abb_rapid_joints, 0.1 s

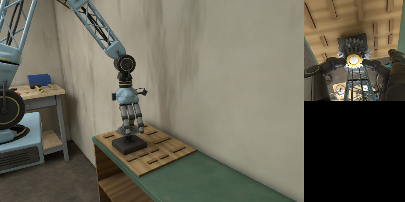R joints -22 17 -21 130 10 34 89, 532 29 135, 1 0 -100, -9 -100 0, 42, tips 0 -34 158, 30 104 172, 0 31 160, -30 109 170. Torso joints 541. Camera 205 -837 505, 45 85 -28, 88 -47 -2
MoveAbsJ [-22.3,16.9,-21.0,130.1,10.4,34.1,89.0], vmax, fine, tool0;
g_MoveTo 41.5;
Set_thumb [0.0,-33.9,158.2];
Set_index [30.3,103.8,171.5];
Set_middle [0.0,30.9,160.3];
Set_ring [-30.3,109.0,169.6];
Set_torso [541.5];

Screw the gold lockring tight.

MoveAbsJ [-17.7,16.5,-15.9,130.1,8.0,33.9,69.2], vmax, fine, tool0;
g_MoveTo 43.5;
Set_thumb [0.0,-34.9,158.3];
Set_index [30.3,118.5,161.6];
Set_middle [0.0,31.7,160.3];
Set_ring [-30.3,117.7,162.8];
